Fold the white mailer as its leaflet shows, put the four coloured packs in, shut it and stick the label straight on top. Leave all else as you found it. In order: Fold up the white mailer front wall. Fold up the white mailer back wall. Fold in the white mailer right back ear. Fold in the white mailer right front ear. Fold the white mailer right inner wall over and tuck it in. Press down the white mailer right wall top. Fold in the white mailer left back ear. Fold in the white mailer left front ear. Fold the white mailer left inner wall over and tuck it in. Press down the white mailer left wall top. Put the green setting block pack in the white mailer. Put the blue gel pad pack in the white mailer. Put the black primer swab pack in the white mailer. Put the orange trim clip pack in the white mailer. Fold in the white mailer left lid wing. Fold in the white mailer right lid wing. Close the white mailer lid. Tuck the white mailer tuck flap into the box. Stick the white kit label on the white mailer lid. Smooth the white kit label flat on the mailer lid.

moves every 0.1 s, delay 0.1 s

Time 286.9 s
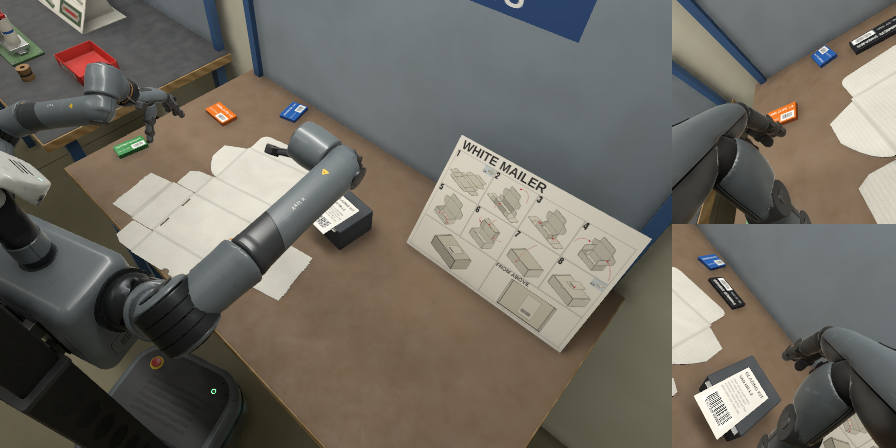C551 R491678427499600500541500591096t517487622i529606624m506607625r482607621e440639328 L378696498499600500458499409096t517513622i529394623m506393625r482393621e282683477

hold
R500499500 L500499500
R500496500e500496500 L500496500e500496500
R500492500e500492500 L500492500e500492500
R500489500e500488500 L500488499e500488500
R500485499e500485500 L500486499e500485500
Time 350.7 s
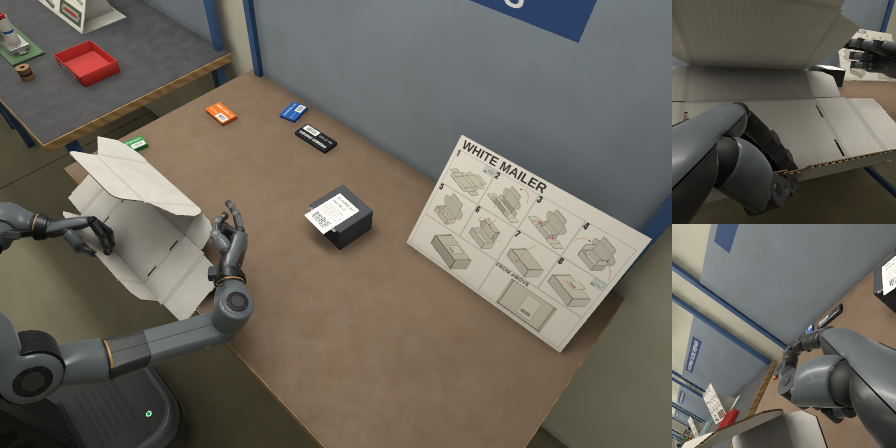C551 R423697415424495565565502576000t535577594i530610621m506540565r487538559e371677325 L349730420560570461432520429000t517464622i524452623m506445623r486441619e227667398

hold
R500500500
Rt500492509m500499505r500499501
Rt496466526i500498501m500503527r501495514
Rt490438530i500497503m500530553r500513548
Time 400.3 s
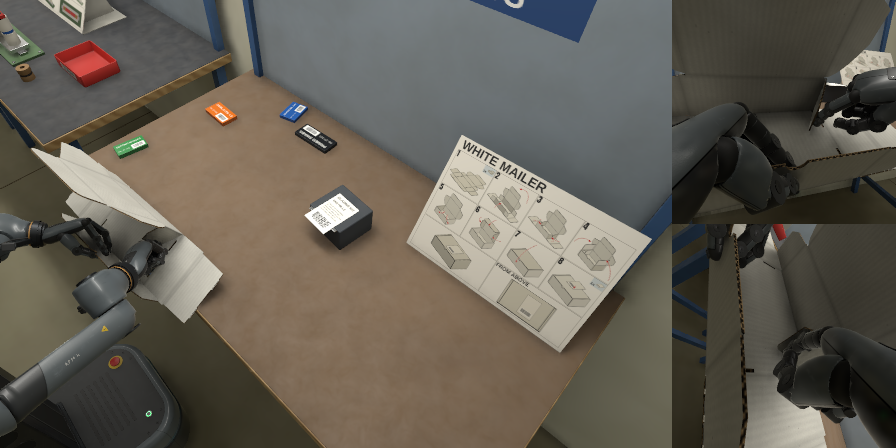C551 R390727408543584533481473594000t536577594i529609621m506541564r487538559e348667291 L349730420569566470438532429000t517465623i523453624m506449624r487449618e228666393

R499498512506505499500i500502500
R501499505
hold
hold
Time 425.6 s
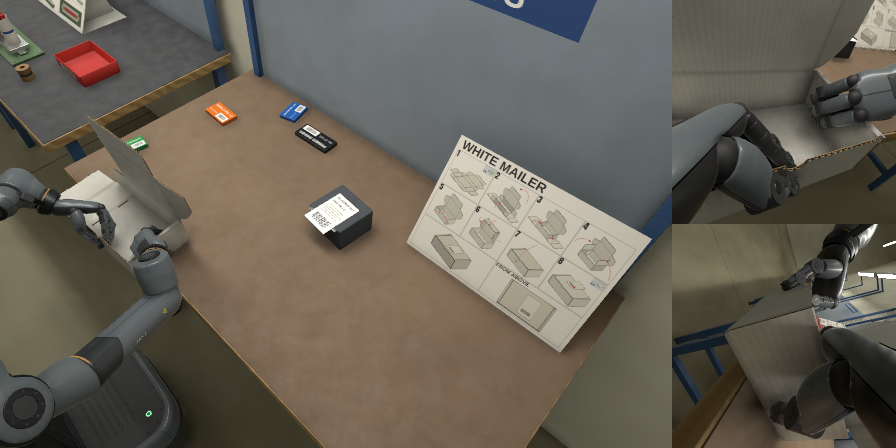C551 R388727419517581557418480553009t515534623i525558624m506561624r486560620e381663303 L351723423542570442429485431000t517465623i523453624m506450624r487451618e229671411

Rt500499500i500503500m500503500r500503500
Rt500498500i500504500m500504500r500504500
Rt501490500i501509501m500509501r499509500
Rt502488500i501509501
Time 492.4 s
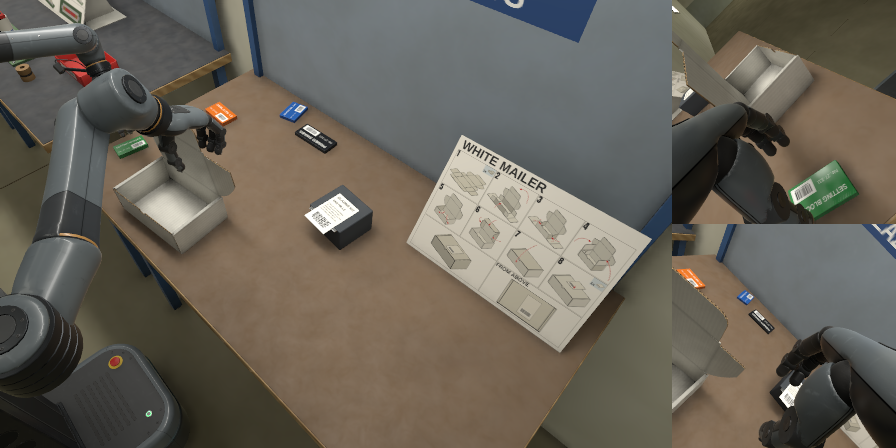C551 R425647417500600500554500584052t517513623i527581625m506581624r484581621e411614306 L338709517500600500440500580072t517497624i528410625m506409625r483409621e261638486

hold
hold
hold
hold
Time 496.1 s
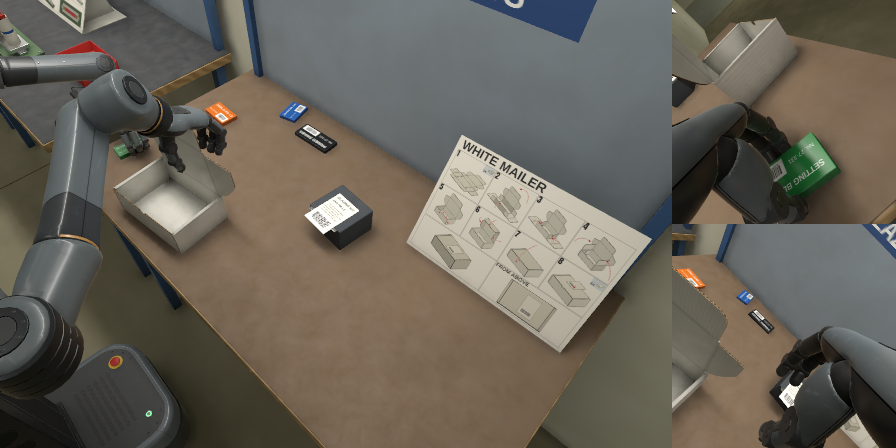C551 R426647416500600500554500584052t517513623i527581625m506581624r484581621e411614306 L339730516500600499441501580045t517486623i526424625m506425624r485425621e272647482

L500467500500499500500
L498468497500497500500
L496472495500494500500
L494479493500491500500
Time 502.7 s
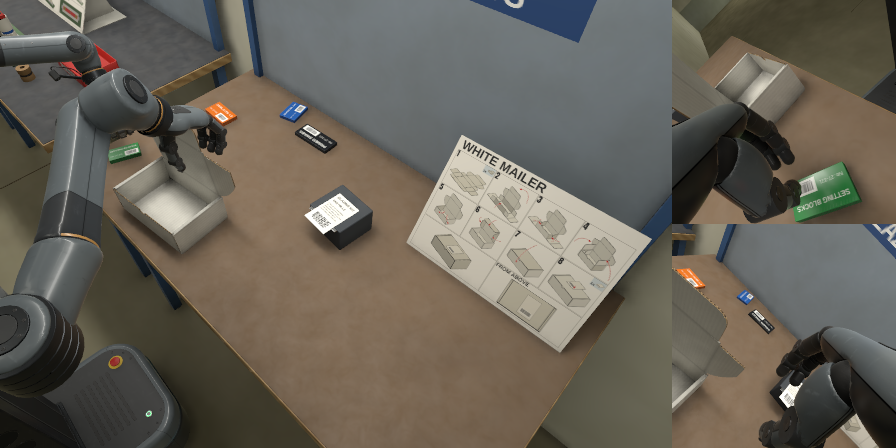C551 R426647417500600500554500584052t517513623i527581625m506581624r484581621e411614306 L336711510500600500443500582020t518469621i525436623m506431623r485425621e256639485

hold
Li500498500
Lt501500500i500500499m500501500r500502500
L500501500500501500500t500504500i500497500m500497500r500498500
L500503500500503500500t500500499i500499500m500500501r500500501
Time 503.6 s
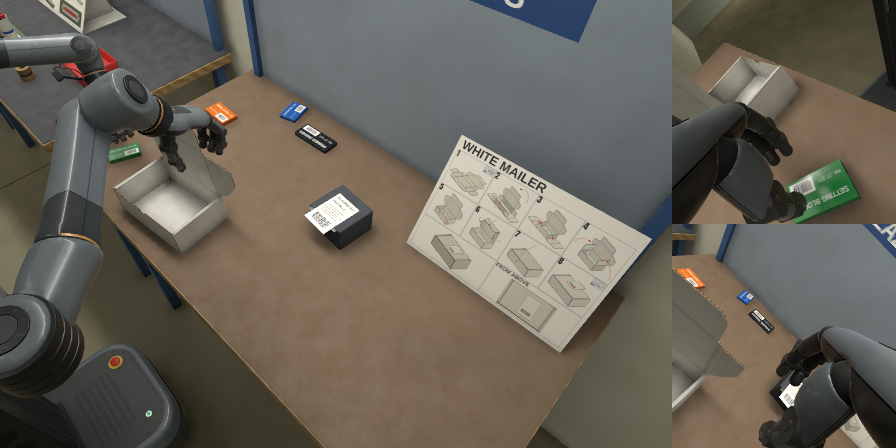C551 R426647417500600500554500584052t517513623i527581625m506581624r484581621e411614306 L336712510500600500448500586042t517482624i526424625m506424625r485423621e258640485

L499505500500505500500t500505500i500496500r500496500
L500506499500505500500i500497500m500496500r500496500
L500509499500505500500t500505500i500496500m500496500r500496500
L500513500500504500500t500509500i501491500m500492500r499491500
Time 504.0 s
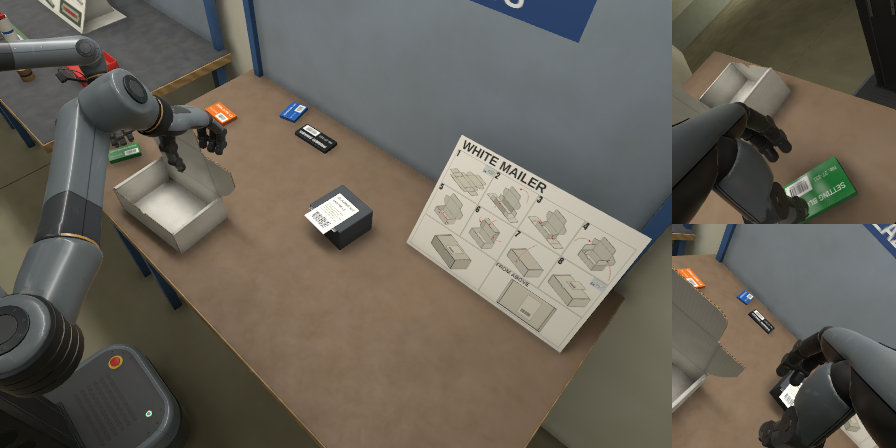C551 R426647417500600500554500584052t517513623i527581625m506581624r484581621e411614306 L336715510500600500455500589052t517487624i527419625m506418625r484418621e260641485

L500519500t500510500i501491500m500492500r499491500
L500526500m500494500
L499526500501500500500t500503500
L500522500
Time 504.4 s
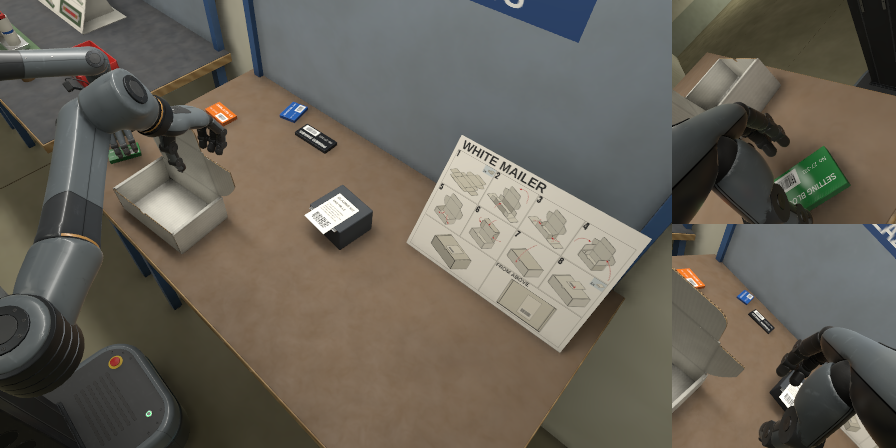C551 R426647417500600500554500584052t517513623i527581625m506581624r484581621e411614306 L336724510500600499458501591071t516497624i528410625m506410625r483409621e264644483

L500518500
L500516500
L499511500
L499508500
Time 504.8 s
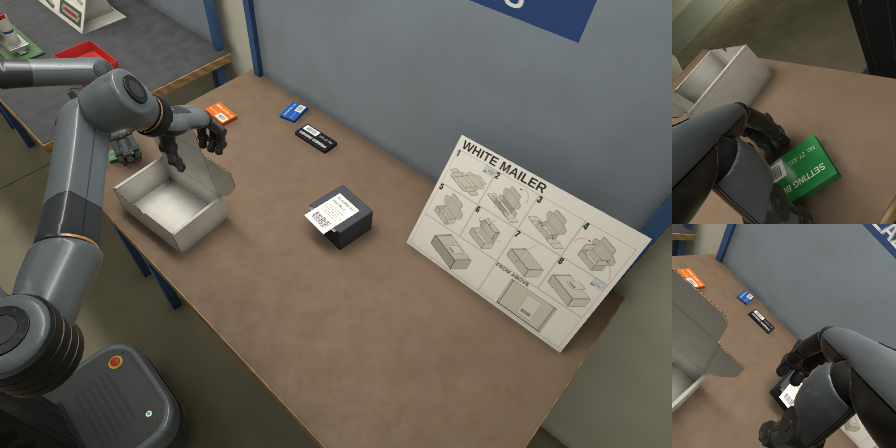C551 R426647416500600500554500584052t517513623i527581625m506581624r484581621e411614306 L336730510501600499458501591072t516498624i528409625m506409624r483409621e268647482

hold
hold
L499506500m500499501
L499504500t500498500i500503500m500503501r500503500
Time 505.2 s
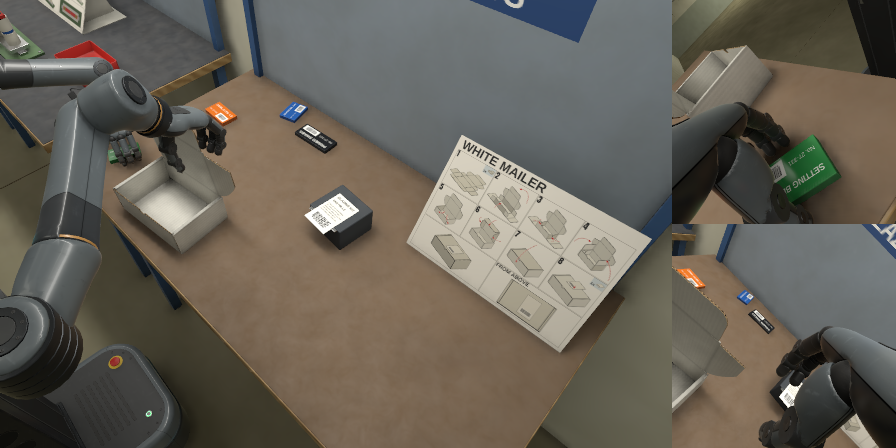C551 R425647416500600500554500584052t517513623i527581625m506581624r484581621e411614306 L336730510501600499458502591072t517498624i528410625m506409624r483409621e269648482

L499503500t500492500i499509500m500509501r501508500
Lt500488500i499513500m500512501r501512500
Lt500489500i499512500m500512500r501512500
Lt500490500i500505500m500512500r501510500
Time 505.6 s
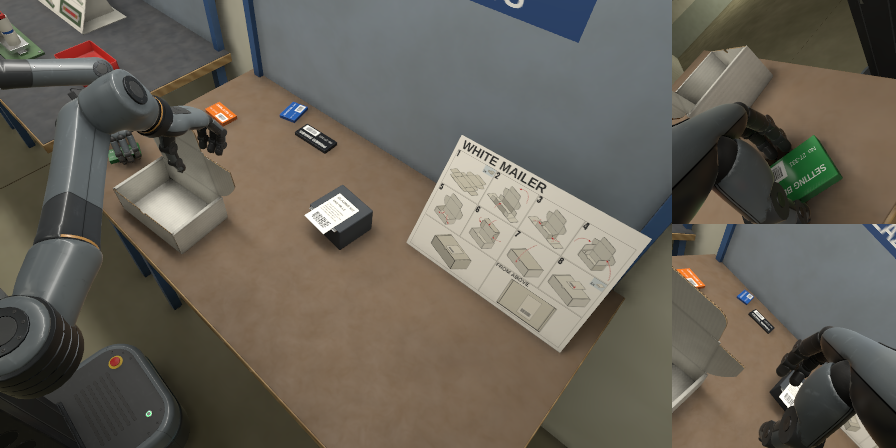C551 R426647416500600500554500584052t517513623i527581625m506581624r484581621e411614306 L336730509501600499458501591054t517489624i527420625m506417625r484419621e268648482

Lt500492500i500505500m500505500r500505500
Lt500503500m500499500r500499500
Lm500499500
Lt500497500i500501500m500501500r500501500
Lt501492499i500504499m500503499
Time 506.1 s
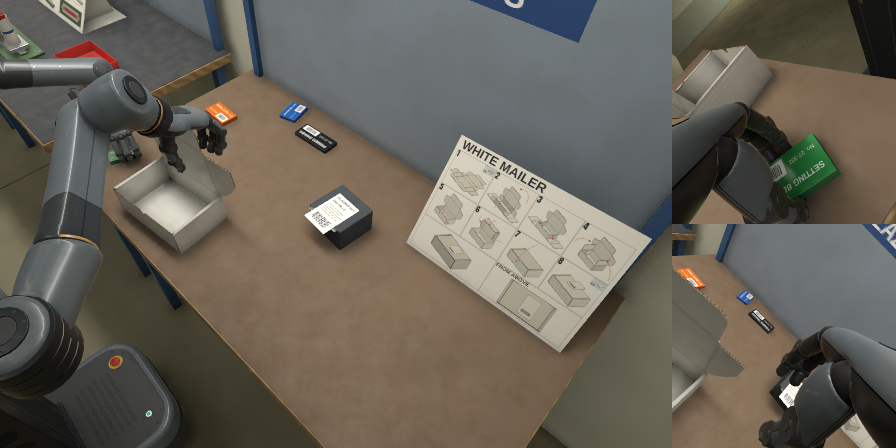C551 R426647416500600500554500584052t517513623i527581625m506581624r484581621e411614306 L336730509501600499458501591050t517488624i526422625m506422625r485422621e268648482

Lt501489499i500505500m500504500
Li500506500r500502500
Lt500491499m500504500
hold
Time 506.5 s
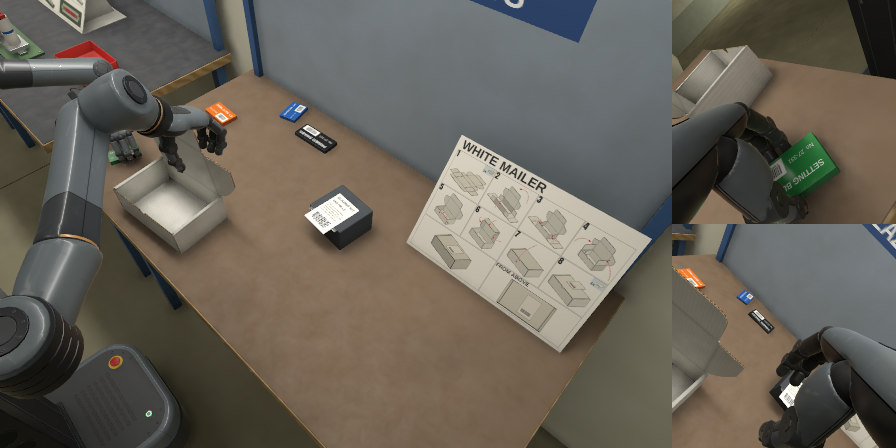C551 R426647416500600500554500584052t517513623i527581625m506581624r484581621e411614306 L336730509501600499458501591046t517485624i526422625m506423625r485423621e268648482

Lr500502499
hold
L498499501
L498493501
L500488501
L500485500
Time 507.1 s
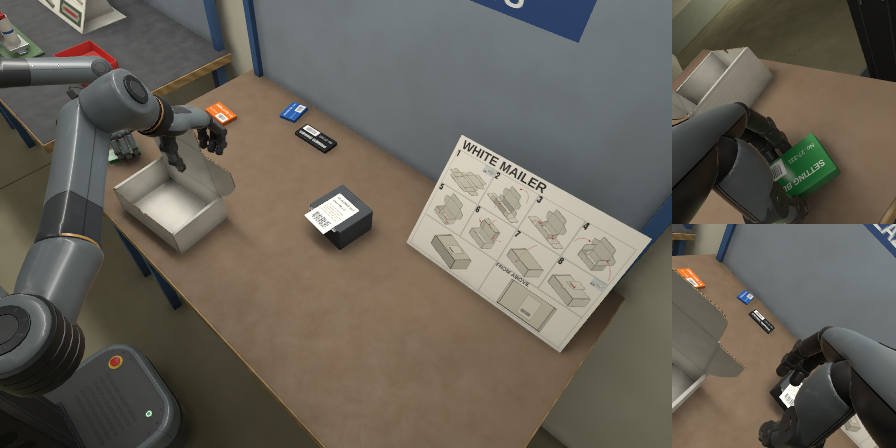C551 R426647417500600500554500584052t517513623i527581625m506581624r484581621e411614306 L335728510500600500458500591046t517485624i526423625m506423625r485424621e267647482

L500485499
L500486499
L500492500
hold
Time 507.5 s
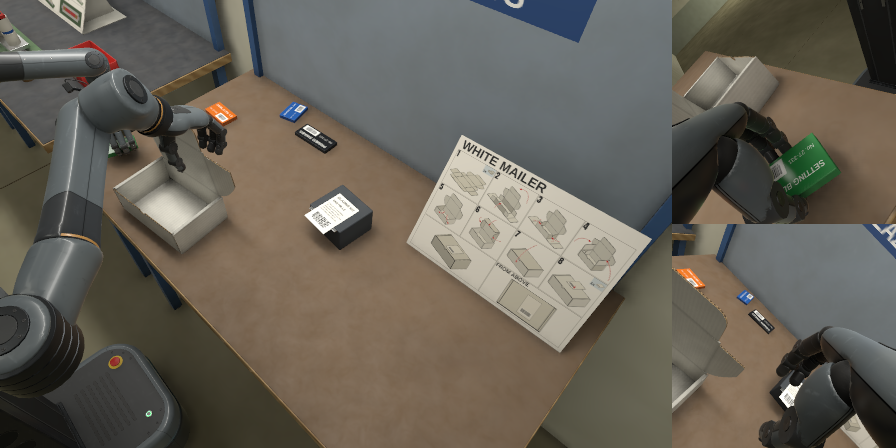C551 R426647417500600500554500584052t517513623i527581625m506581624r484581621e411614306 L335722510500600500458500591046t517485624i526423625m506423625r485424621e264645483

hold
L501485500e495491504
L501470498500499500500e489485507
L501468494500496500500
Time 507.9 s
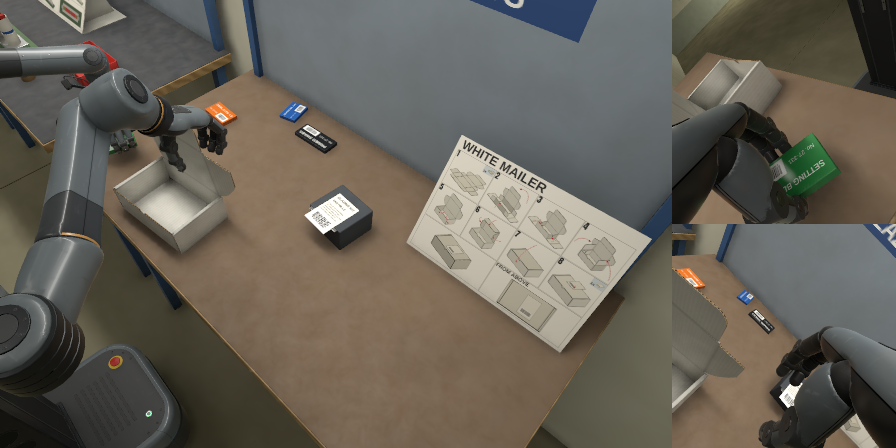C551 R426647417500600500554500584052t517513623i527581625m506581624r484581621e411614306 L336718510500600500458500591046t517486624i526423625m506423625r485424621e263643484

L502477486499492500500
L505485478499488500500
L507492472499484500500
L507496468500482499500
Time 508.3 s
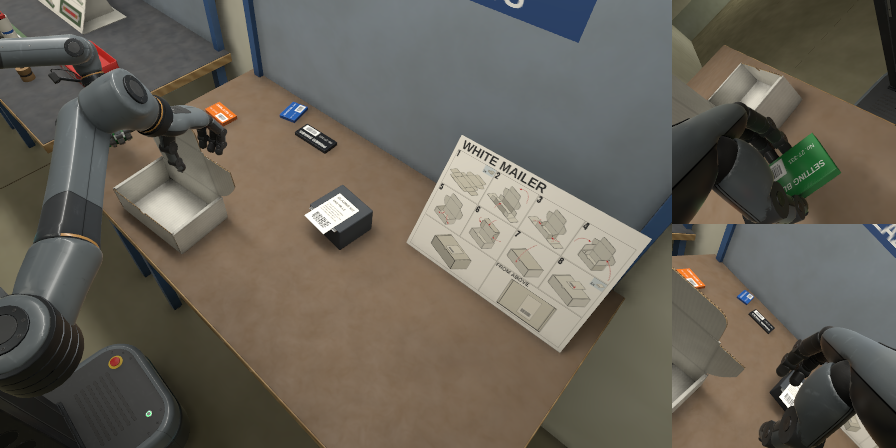C551 R426647417500600500554500584052t517513623i527581625m506581624r484581621e411614306 L337709503499600500446500584046t517486624i526423625m506423625r485424621e255639484

L507497467500481499500
L507497466500481499500
L508497466499481499500
L508497466499481500500
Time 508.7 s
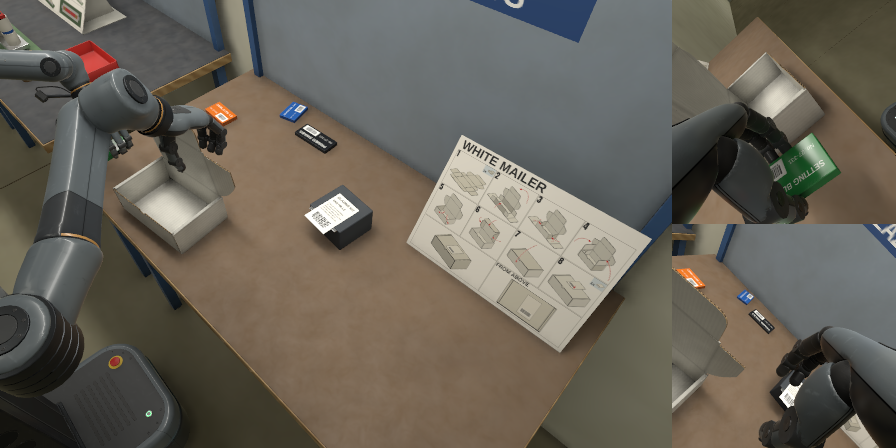C551 R426647417500600500554500584052t517513623i527581625m506581624r484581621e411614306 L341708489500600501424499565046t517486624i526423625m506423625r485424621e244638481

L508497467500481500500
L508496468500481499500
L509496468499481499500
L511497470499481499500
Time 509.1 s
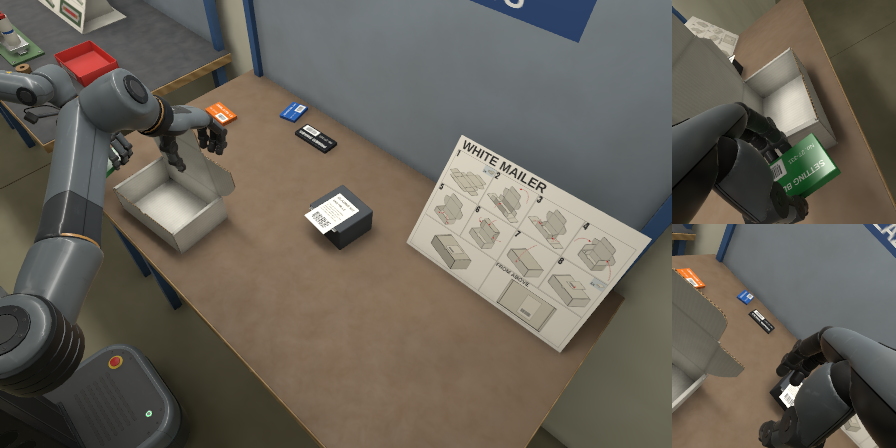C551 R426647417500600500554500584052t517513623i527581625m506581624r484581621e411614306 L344707477499600501410499544046t517486624i526423625m506423625r485424621e238638478

L513497473500481500500
L514497476500481500500
L516497479500481499500
L517497481500481499500
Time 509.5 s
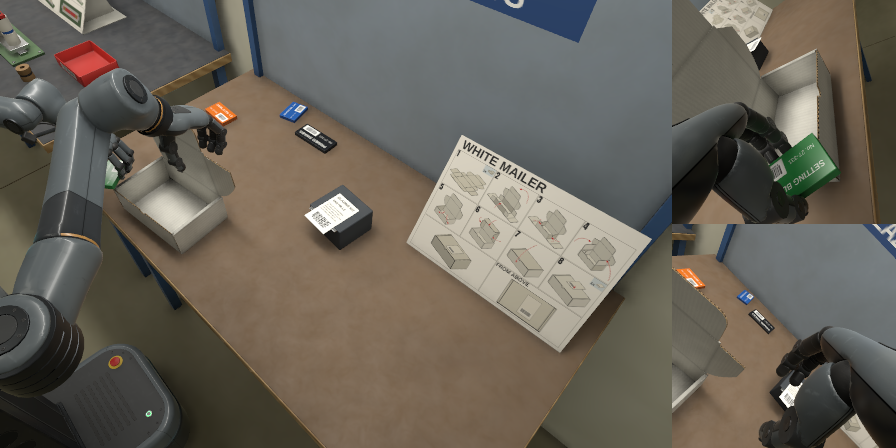C551 R426647417500600500554500584052t517513623i527581625m506581624r484581621e411614306 L350705464500600500401500514046t517486624i526423625m506423625r485424621e237647472

L518496482500481500500
L518496485500482500500
L520497487501482500500
L521497488501481500500
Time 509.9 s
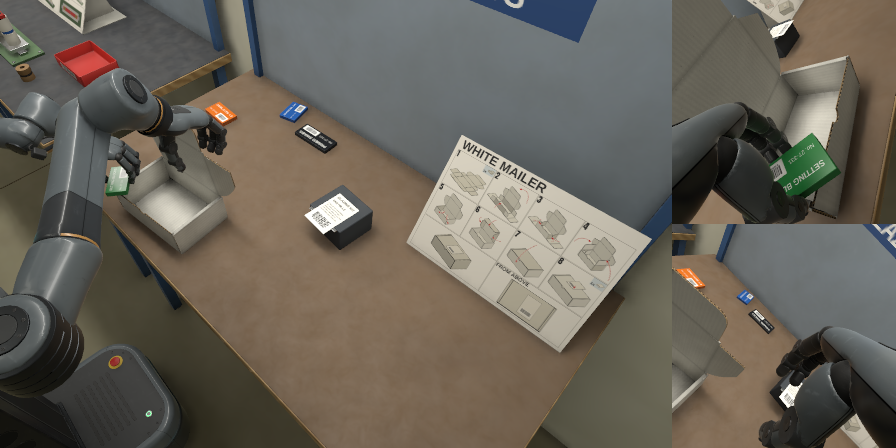C551 R426647417500600500554500584052t517513623i527581625m506581624r484581621e411614306 L357704458500600499401500485046t517486624i526423625m506423625r485424621e243661464

L522497490500481500500
L522496491500482500500
L522496492501482500500t499491499i500506499m500504499r500501500e532516486
L522497492501481500500e533513486
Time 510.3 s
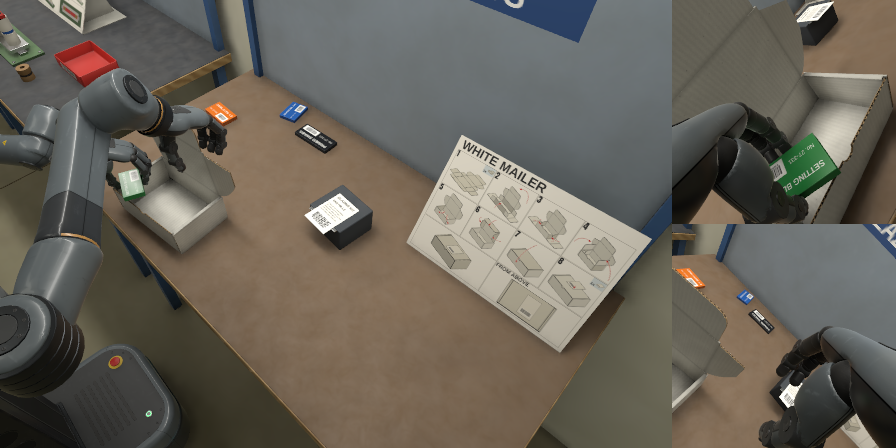C551 R426647417500600500554500584052t517513623i527581625m506581624r484581621e411614306 L367702454500600499409499458046t517486624i526423625m506423625r485424621e255671456

L523497492501481500500
L522498493500482500500
L521501495500483499500
L520506497501485499500
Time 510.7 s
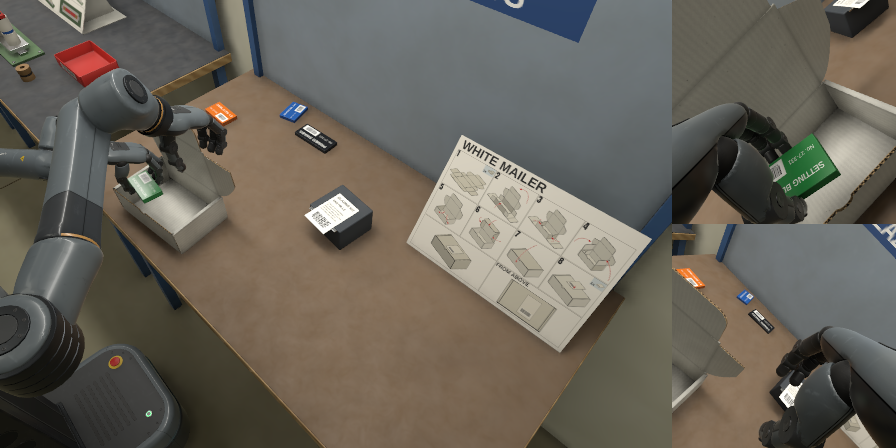C551 R426647417500600500554500584052t517513623i527581625m506581624r484581621e411614306 L376702451500600499425499434046t516486624i526424625m506424625r485423621e270676449

L517513499501488500500
L512524503500493500500
L508534507
L505538508
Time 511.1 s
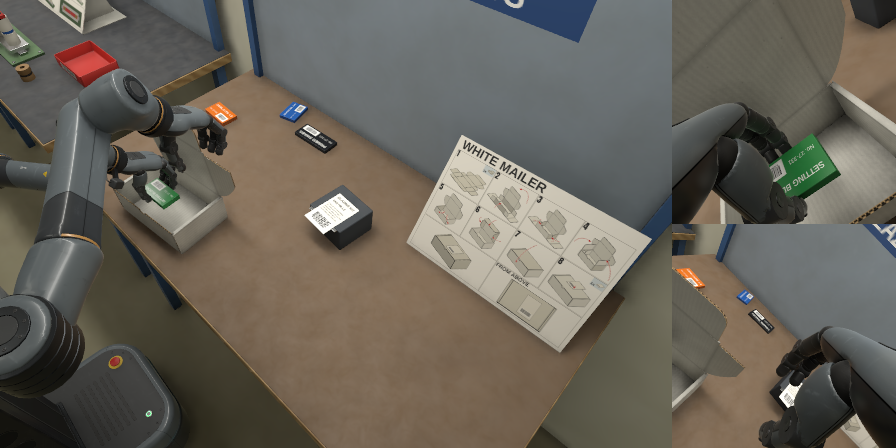C551 R426647416500600500554500584052t517513623i527581625m506581624r484581621e411614306 L383710451499600500435499424046t516486624i526424625m506424625r485423621e279677444

L503536506t501490499i500504499e499500501
L502532504e499500502
L501527503
L500521501
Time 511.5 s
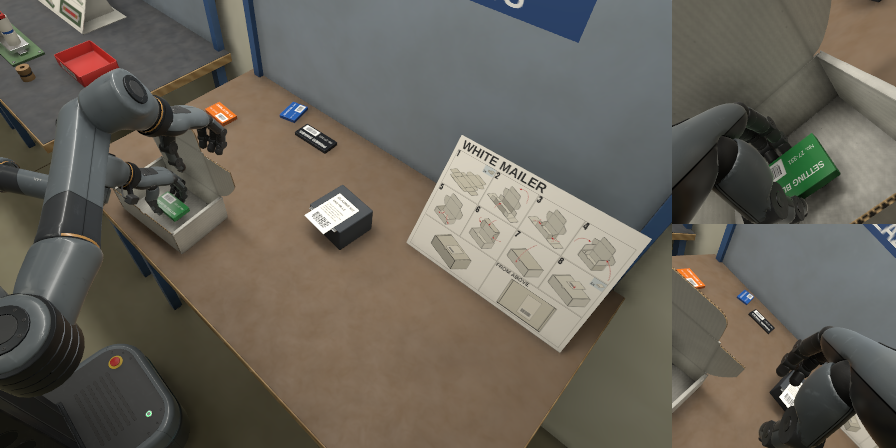C551 R426647417500600500554500584052t517513623i527581625m506581624r484581621e411614306 L384725454500600500435500424046t516486624i526424624m506424625r485423621e279677444

L500515500
L500508500
hold
hold
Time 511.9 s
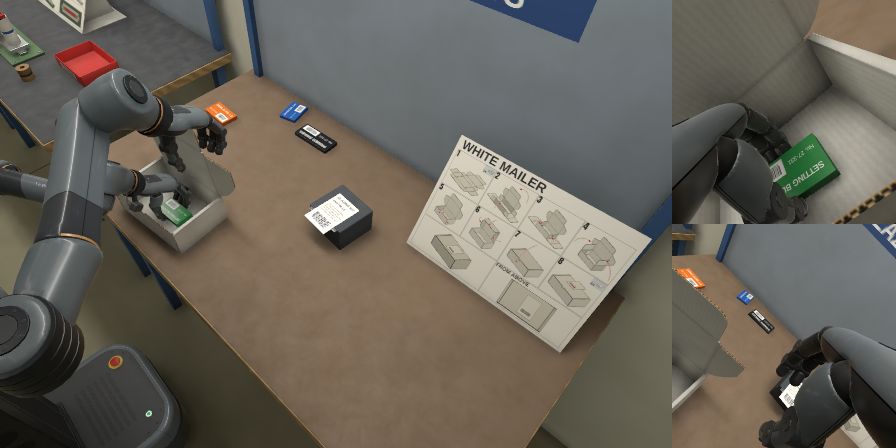C551 R426647417500600500554500584052t517513623i527581625m506581624r484581621e411614306 L384730454500600500435500424046t516486624i526424624m506424625r485423621e279678443

hold
Lt501495500i500502500m500502500r500501500
Lt500499500i500499500m500501500r500500501
Lt500501500m500499500r500499500
Lt500502500i500499500m500498500r500498500
Lt500503500i500498500m500498500r500497499
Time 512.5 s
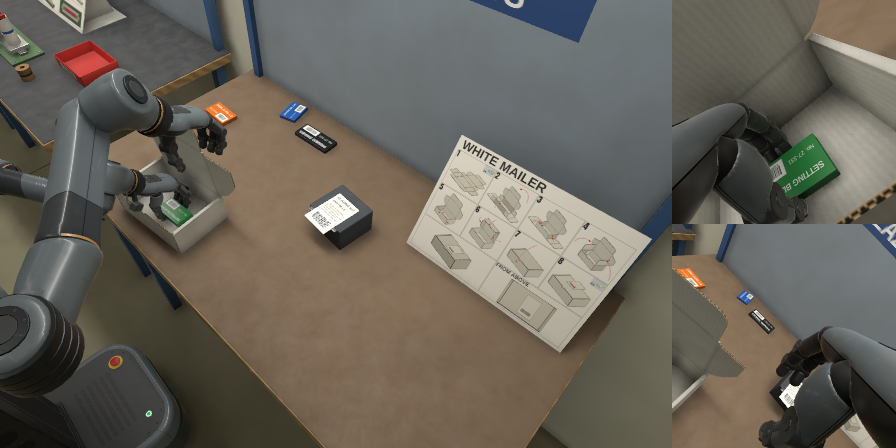C551 R426647417500600500554500584052t517513623i527581625m506581624r484581621e411614306 L385730454500600500435500424048t516487623i526422624m506422625r485422621e279678443

Lt500504500i500497500m500497500r500497500
Lt501508500i501493500m500491500r499493500
Lt501509500
hold
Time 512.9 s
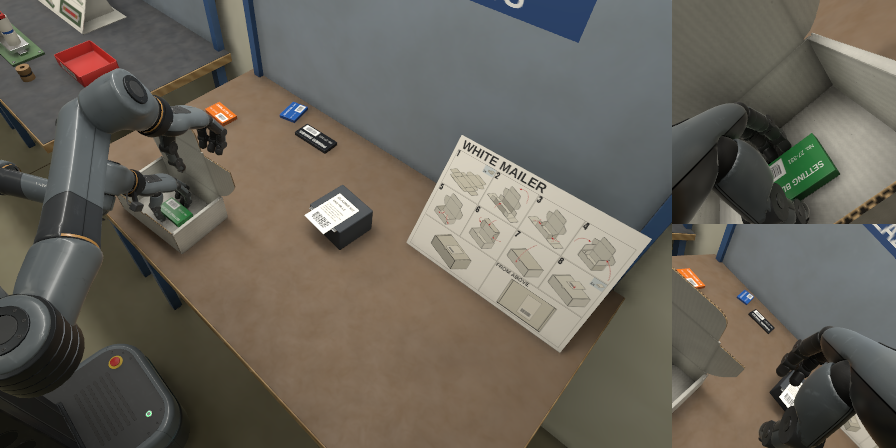C551 R426647417500600500554500584052t517513623i527581625m506581624r484581621e411614306 L385730454500600500435500424058t516491624i527417624m506416625r484416621e279678443

Lt501505500m500497500
L499501500t501502500m500497500
hold
Lt500499500m500499500
Lt500494500i500503500m500502500
Lt500490500i500505500m500504500
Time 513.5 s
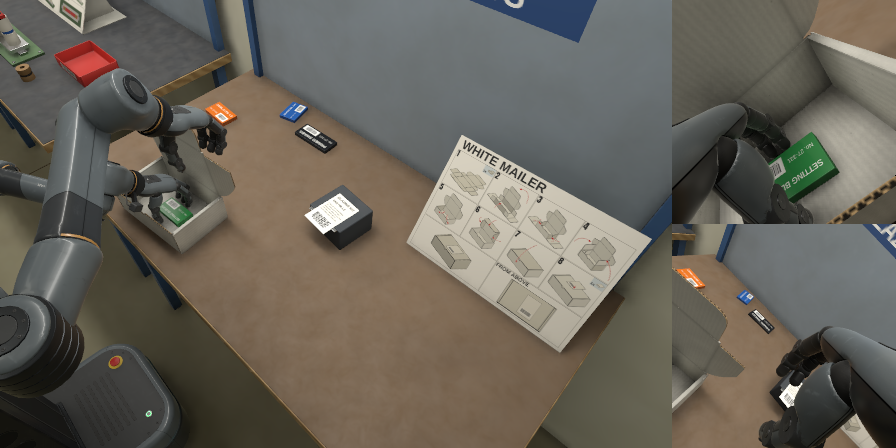C551 R426647417500600500554500584052t517513623i527581625m506581624r484581621e411614306 L384730454500600500435500424067t517497624i527414624m506412624r484414621e278678443

L500490500t500489500
L499472499
L499458497t500504500i500496500m500498500
L497454495m500498500e502498504
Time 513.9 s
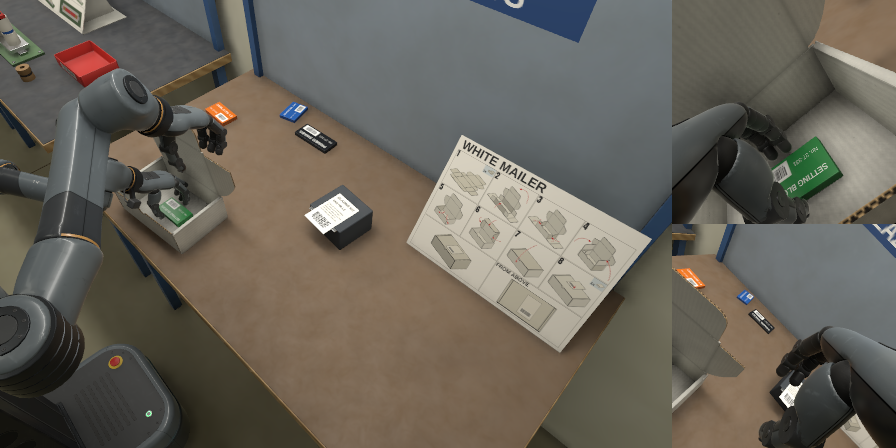C551 R426647417500600500554500584052t517513623i527581625m506581624r484581621e411614306 L384727454500600500435500424054t517487624i527419624m506416624r484414621e278678444

L497470496i500496500e503498504
L499490499t500502500e502499502
hold
L500500500
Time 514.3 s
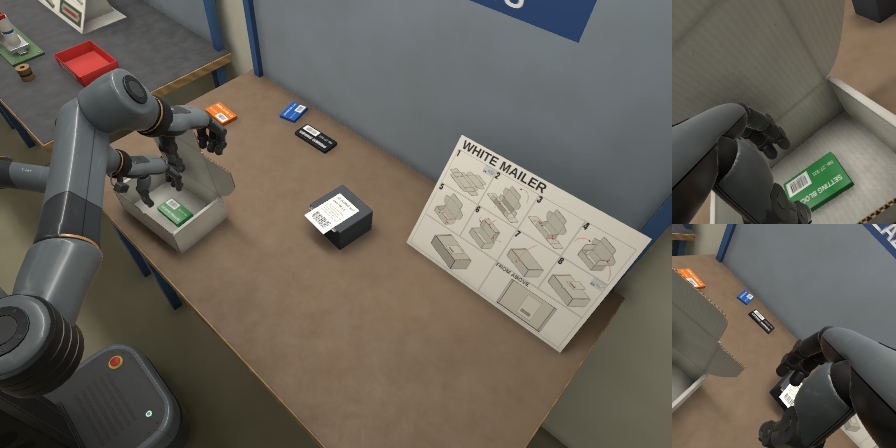C551 R426647416500600500554500584052t517513623i527581625m506581624r484581621e411614306 L383712452500600500435500424062t517492624i527415624m506414624r484414621e279677445

L496486496
L491467491
L484457491500502500500
L477458495500504500500
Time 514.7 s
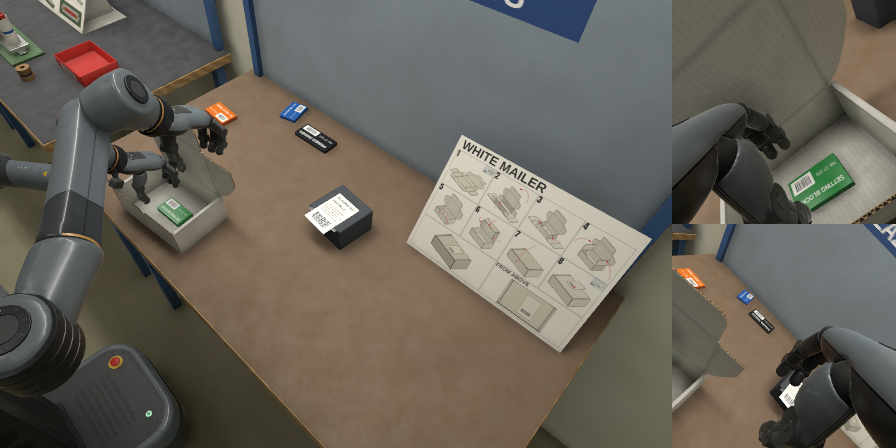C551 R426647417500600500554500584052t517513623i527581625m506581624r484581621e411614306 L382706451500600500435500424062t517493624i527414624m506414624r484414621e278677444

L471462501500506500500
L467464504500507501500e479497511
L466465508500507501500
L469466511500507501500
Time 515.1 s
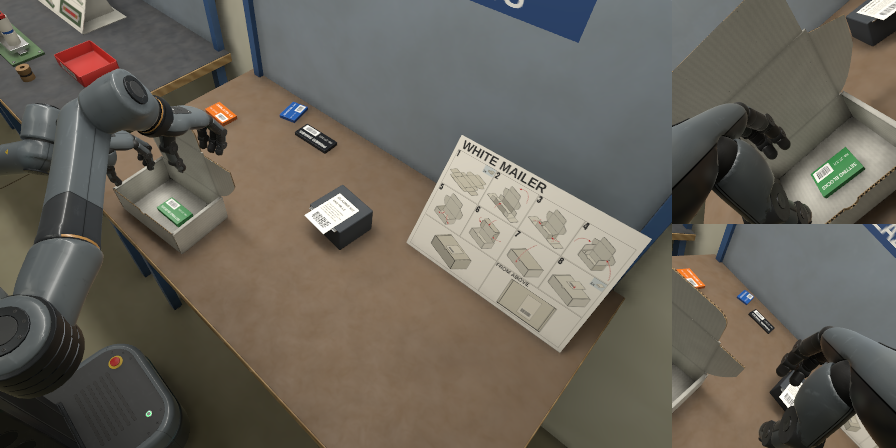C551 R426647417500600500554500584052t517513623i527581625m506581624r484581621e411614306 L370689450501600500429500429062t517493624i527414624m506414624r484414621e271677447

L474467516500507501500
L479467520500507501500
L485469526500506501500
L490470532500506500500
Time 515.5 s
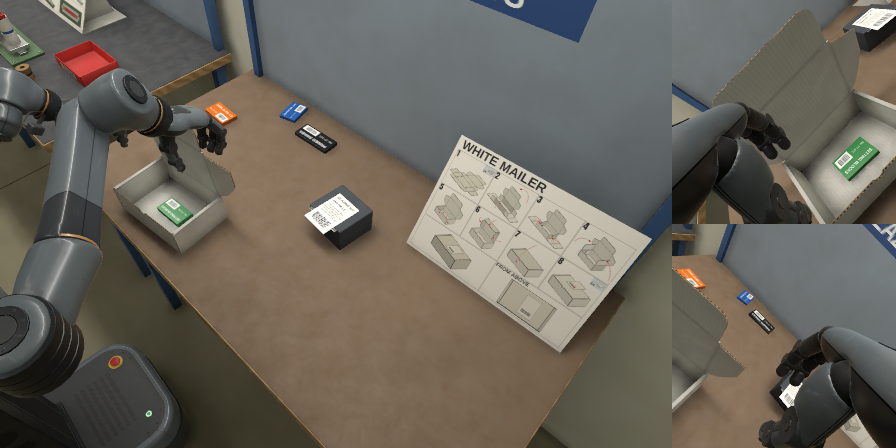C551 R426647416500600500554500584052t517513623i527581625m506581624r484581621e411614306 L358674456500600500422500437062t517493624i527414624m506414624r484414621e265675451

L494471537500506500500
L497472541500506500500
L500472543500506500500
L500472543500505500500
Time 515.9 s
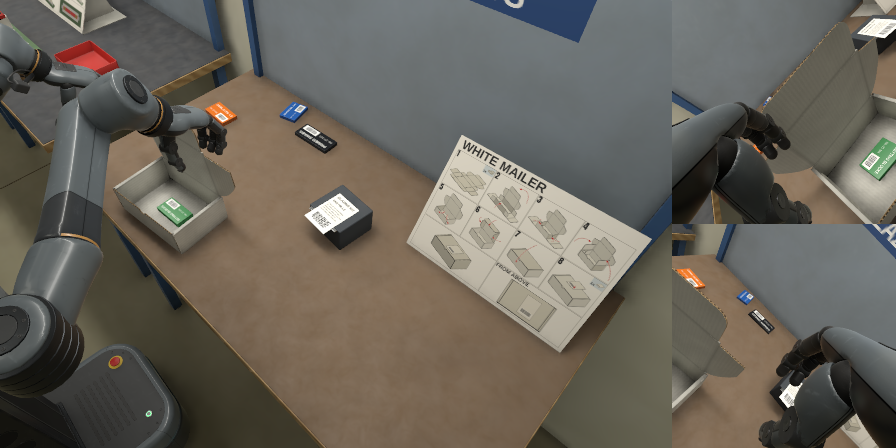C551 R426647417500600500554500584052t517513623i527581625m506581624r484581621e411614306 L355662471500600500416500445062t517493624i527414624m506414624r484414621e267671457

L500473543500505500500
L500473543501505500500
L500480530501504500500
L500491512
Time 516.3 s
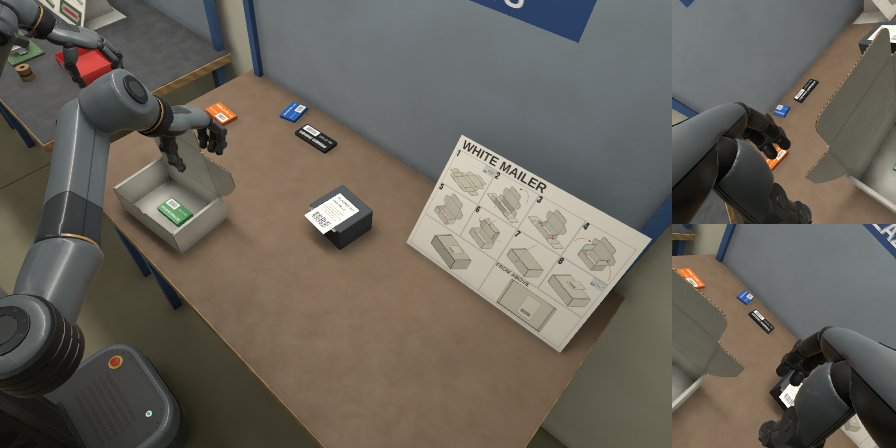C551 R426647417500600500554500584052t517513623i527581625m506581624r484581621e411614306 L355650489500600500412500452062t517493624i527414624m506414624r484414621e272665466

L500498502
hold
hold
hold
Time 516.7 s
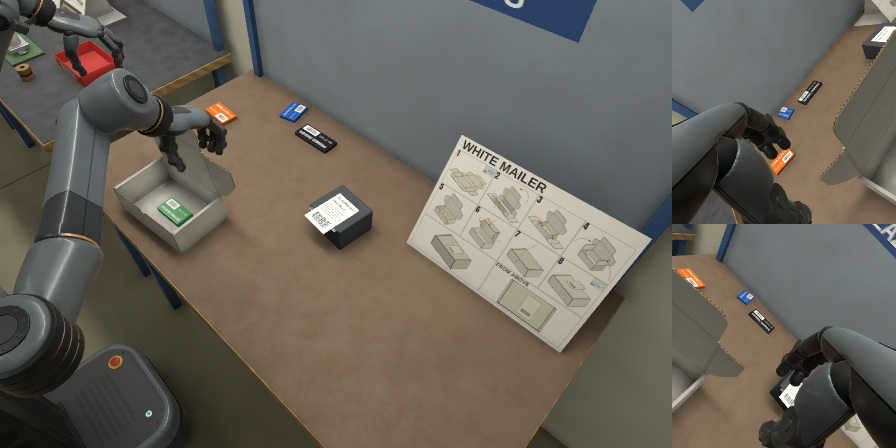C551 R426647417500600500554500584052t517513623i527581625m506581624r484581621e411614306 L355648493500600500411500454062t517493624i527414624m506414624r484414621e274664468

B500500499
B500500494
B500500488
L500500499 B500500488
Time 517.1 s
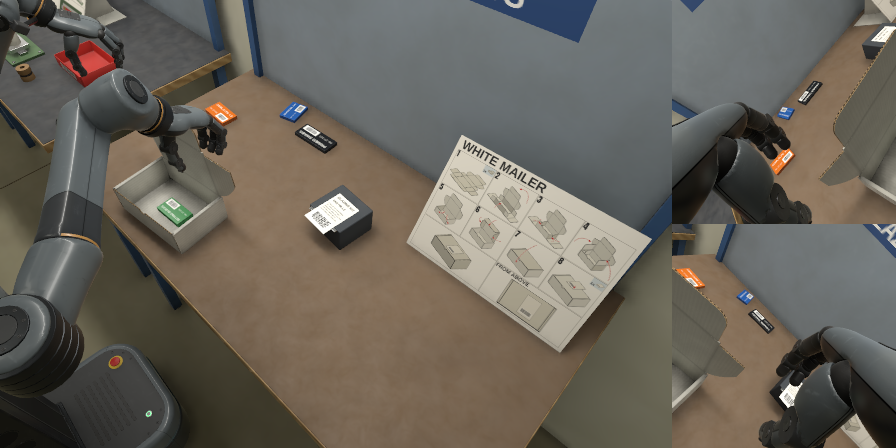C551 R426647416500600500554500584052t517513623i527581625m506581624r484581621e411614305 L356648493500600500411500454062t517493624i527414624m506414624r484414621e274664468

B503500494
B512500500
B524500501
B536500501
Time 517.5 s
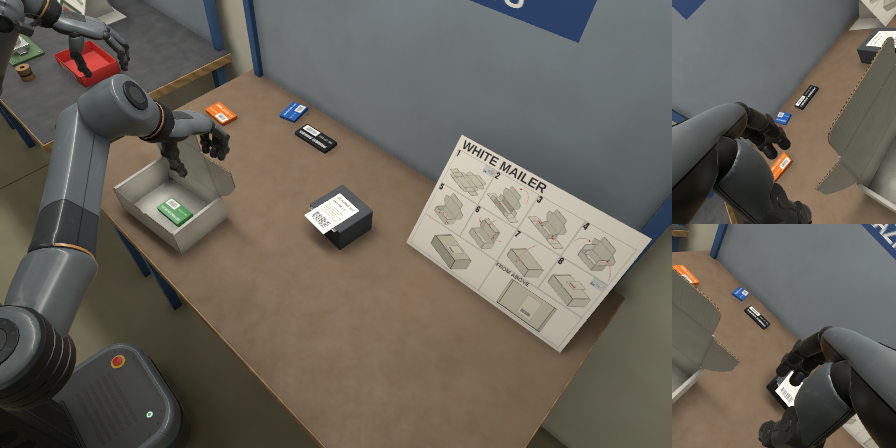C551 R428646413500600501556499583052t517513623i527581625m506581624r484581621e411614304 L359647491500600501410501456062t517493624i527414624m506414624r484414621e278664470

B546500500
B553500500
B559500500
B563500500
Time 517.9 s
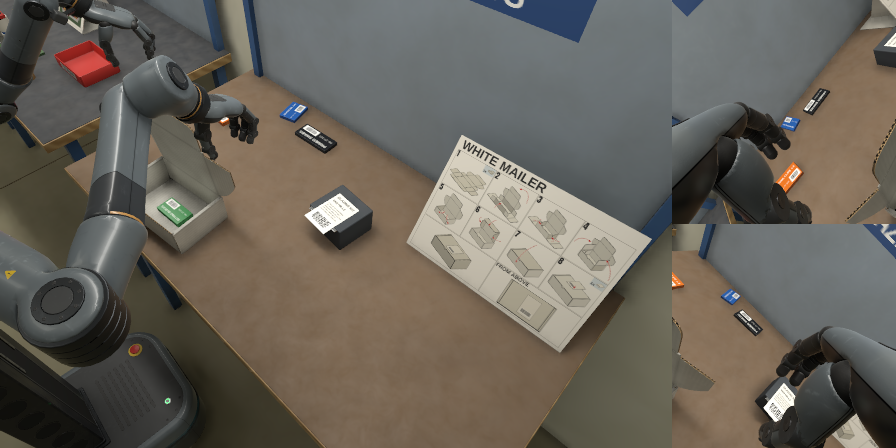C551 R442647427500600500556500583052t517513623i527581625m506581624r484581621e425614316 L374648505500600500410500456062t517493624i527414624m506414624r484414621e291664482

B564500499
B562500499
B558500500
B552500500
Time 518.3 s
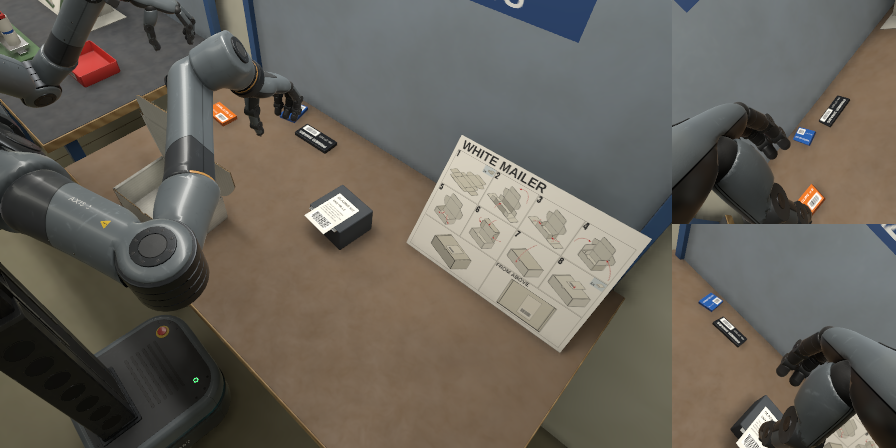C551 R462647444500600500556500583052t517513623i527581625m506581624r484581621e445614334 L394648522500600500410500456062t517493624i527414624m506414624r484414621e312664500

B544500500
B533500499
B521500500
B510500499
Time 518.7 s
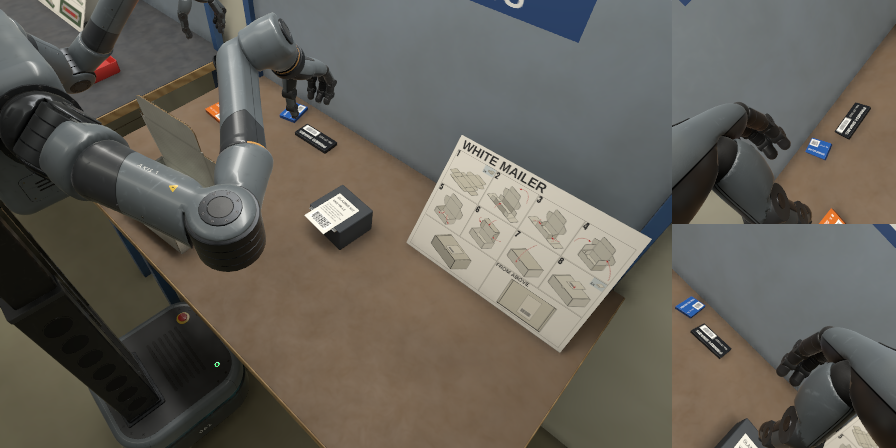C551 R478647457500600500556500583052t517513623i527581625m506581624r484581621e459614346 L409649535500600500410500456062t517493624i527414624m506414624r484414621e326664512

B502500495
B499500489
B499500488
hold
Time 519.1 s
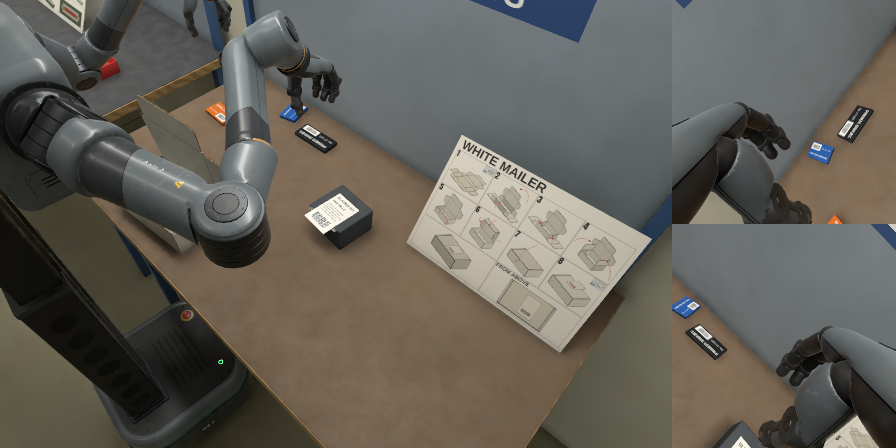C551 R479647457500600500557500582052t517513623i527581625m506581624r484581621e460614346 L412648536500600500410500457062t517493624i527414624m506414624r484414621e329664514

hold
hold
hold
hold
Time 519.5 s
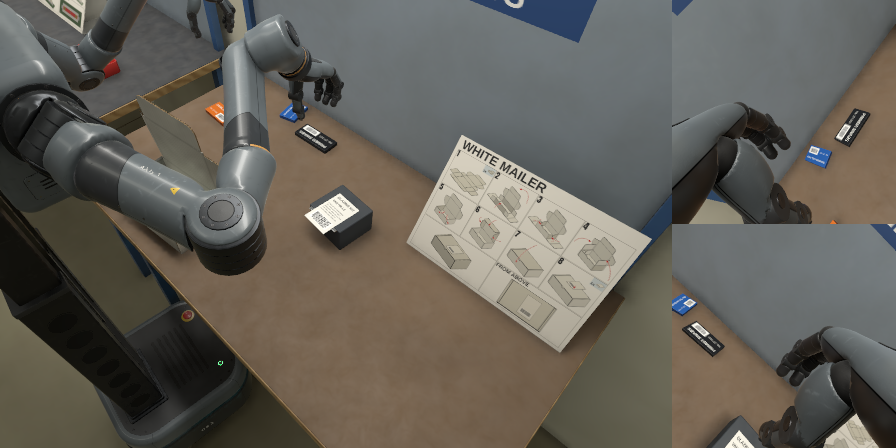C551 R480647455500600500558500581052t517513623i527581625m506581624r484581621e459614345 L414648535500600500409500459062t517493624i527414624m506414624r484414621e330664514

hold
hold
hold
hold
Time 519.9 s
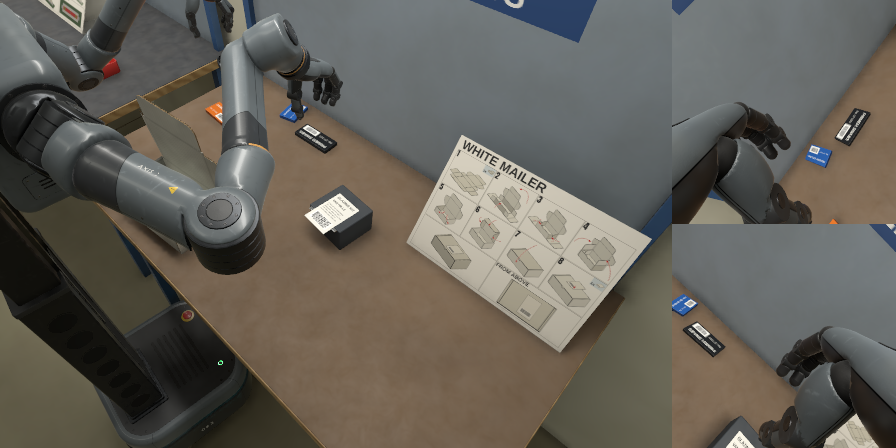C551 R480647455500600500558500582052t517513623i527581625m506581624r484581621e459614345 L413648534500600500409500458062t517493624i527414624m506414624r484414621e330664514

hold
L510516505500504500500t500499500i500501500r500503500
L520533510500508499500t500495500i500503500m500501500r500505500
L525541513500509499500t500498500m500502500r500502500
